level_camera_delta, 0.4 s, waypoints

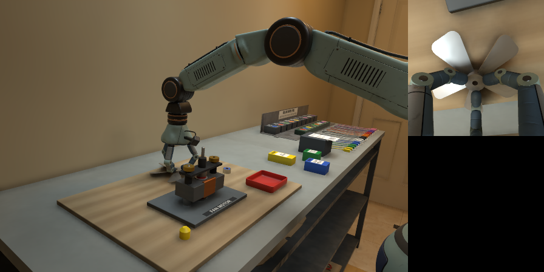R -67 329 883, 1 100 0, -98 1 -19, 27, tips 0 -23 132, 18 10 132, -18 11 132. Base. Camera 353, 2 24 97, 100 -7 0

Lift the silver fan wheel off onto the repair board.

R500501499501499501512t500494500i505503500m495503500 B500500500
